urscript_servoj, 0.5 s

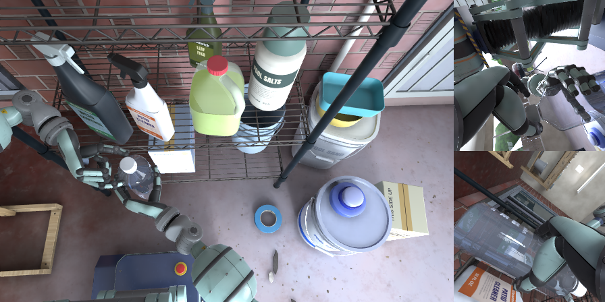R joints 1 26 -39 102 -38 7 -32, 499 -29 91, 99 17 0, -17 99 0, 62, tips 16 3 125, 21 80 125, 5 80 125, -13 82 122. L joints 77 26 -101 71 -21 78 -3, 480 -19 194, -2 -92 -38, 100 -2 -1, 35, tips 15 -12 124, 15 -82 125, 6 -43 74, -10 -40 66. Torso joints 240. Camera 261 -227 793, 38 -6 -92, -6 -100 4
servoj([0.0205, 0.4456, -0.6834, 1.7882, -0.6606, 0.1248, -0.5650]) # right
rq_move(89) # right
set_thumb([0.016, 0.003, 0.125]) # right
set_index([0.021, 0.080, 0.125]) # right
set_middle([0.005, 0.080, 0.125]) # right
set_ring([-0.013, 0.082, 0.122]) # right
servoj([1.3397, 0.4461, -1.7547, 1.2346, -0.3741, 1.3591, -0.0472]) # left
rq_move(162) # left
set_thumb([0.015, -0.012, 0.124]) # left
set_index([0.015, -0.082, 0.125]) # left
set_middle([0.006, -0.043, 0.074]) # left
set_ring([-0.010, -0.040, 0.066]) # left
set_torso([0.240])

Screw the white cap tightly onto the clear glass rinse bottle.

servoj([-0.0136, 0.5785, -0.5674, 1.8346, -0.5902, 0.1454, -0.5004]) # right
rq_move(128) # right
set_thumb([0.015, 0.039, 0.121]) # right
set_index([0.021, 0.056, 0.120]) # right
set_middle([0.005, 0.069, 0.123]) # right
set_ring([-0.012, 0.074, 0.121]) # right
servoj([1.3839, 0.6061, -1.7422, 1.4692, -0.3687, 1.2361, 0.0333]) # left
set_ring([-0.010, -0.041, 0.066]) # left
